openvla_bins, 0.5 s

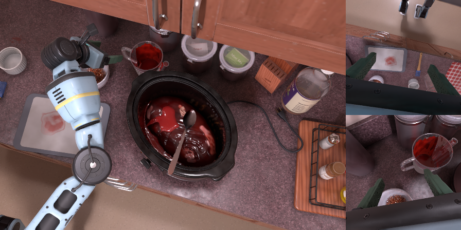R -206 -203 1077, 46 -20 87, 79 53 -30, 84. L -513 79 754, 1 32 95, -96 -27 10, 110. Camera 1108, -1 -31 -95

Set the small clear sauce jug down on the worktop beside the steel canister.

112 144 95 127 128 127 217 128 128 128 128 128 128 255
